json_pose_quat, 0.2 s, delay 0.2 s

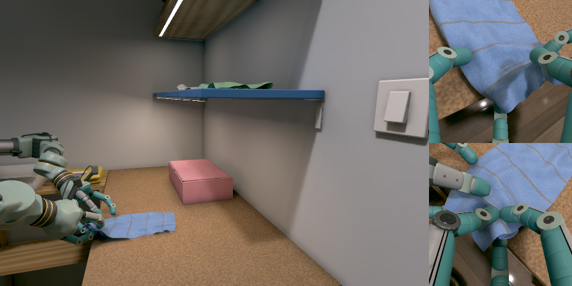R 586 -57 36, 58 58 -57, 41 -81 -41, 2, tips 0 -10 144, 8 3 143, -8 4 143. L 589 13 29, 62 -54 -57, -2 -74 67, 72, tips 0 44 147, 38 -22 147, -38 -22 147. Base. Camera 684 -796 385, 30 94 -17, 95 -30 1
{"right": {"position": [0.586, -0.057, 0.036], "rotation": [0.283, -0.879, -0.118, -0.365], "gripper": 0.002, "thumb": [0.000, -0.010, 0.144], "index": [0.008, 0.003, 0.143], "middle": [-0.008, 0.004, 0.143]}, "left": {"position": [0.589, 0.013, 0.029], "rotation": [0.343, 0.880, 0.108, 0.309], "gripper": 0.072, "thumb": [0.000, 0.044, 0.147], "index": [0.038, -0.022, 0.147], "middle": [-0.038, -0.022, 0.147]}, "base": [0.000, 0.000, 0.000]}

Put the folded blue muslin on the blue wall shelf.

{"right": {"gripper": 0.009, "thumb": [0.000, 0.006, 0.134], "index": [-0.013, -0.007, 0.128], "middle": [0.014, -0.008, 0.127]}, "left": {"position": [0.585, 0.013, 0.029], "rotation": [0.345, 0.881, 0.101, 0.307], "gripper": 0.059, "thumb": [0.000, 0.037, 0.146], "index": [0.031, -0.018, 0.145], "middle": [-0.031, -0.018, 0.145]}}
